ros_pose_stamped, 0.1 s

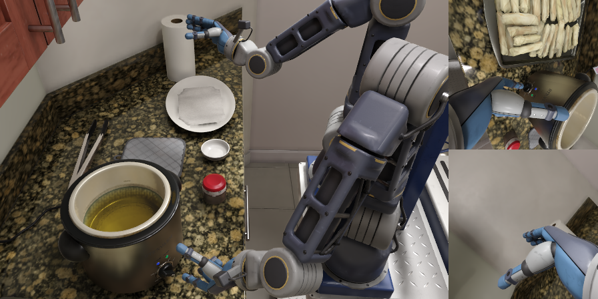R 622 -269 1273, 98 11 17, 11 -99 1, 81, tips 13 -10 103, 18 89 104, 3 90 105, -11 90 102. L 549 273 1067, 79 -61 -3, -13 -23 97, 60, tips 53 11 96, 18 -89 104, 4 -34 53, -8 -32 49. Camera 449 695 1709, 7 -75 -66, -100 -9 0
right_pose: {position: {x: 0.6218, y: -0.2688, z: 1.2728}, orientation: {x: -0.643, y: -0.041, z: -0.764, w: 0.037}}
right_gripper: {position: 0.0806}
right_thumb: {thumb_x: 0.0125, thumb_y: -0.0103, thumb_z: 0.1033}
right_index: {index_x: 0.0178, index_y: 0.0890, index_z: 0.1043}
right_middle: {middle_x: 0.0033, middle_y: 0.0896, middle_z: 0.1053}
right_ring: {ring_x: -0.0106, ring_y: 0.0899, ring_z: 0.1022}
left_pose: {position: {x: 0.5487, y: 0.2735, z: 1.0667}, orientation: {x: 0.681, y: 0.230, z: 0.386, w: 0.578}}
left_gripper: {position: 0.0600}
left_thumb: {thumb_x: 0.0530, thumb_y: 0.0111, thumb_z: 0.0955}
left_index: {index_x: 0.0177, index_y: -0.0890, index_z: 0.1043}
left_middle: {middle_x: 0.0043, middle_y: -0.0341, middle_z: 0.0532}
left_ring: {ring_x: -0.0081, ring_y: -0.0316, ring_z: 0.0494}

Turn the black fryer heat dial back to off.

right_pose: {position: {x: 0.6218, y: -0.2686, z: 1.2729}, orientation: {x: -0.643, y: -0.041, z: -0.764, w: 0.037}}
left_pose: {position: {x: 0.5554, y: 0.2602, z: 1.0424}, orientation: {x: 0.677, y: 0.279, z: 0.347, w: 0.586}}
left_thumb: {thumb_x: 0.0531, thumb_y: 0.0112, thumb_z: 0.0959}
left_ring: {ring_x: -0.0080, ring_y: -0.0312, ring_z: 0.0500}
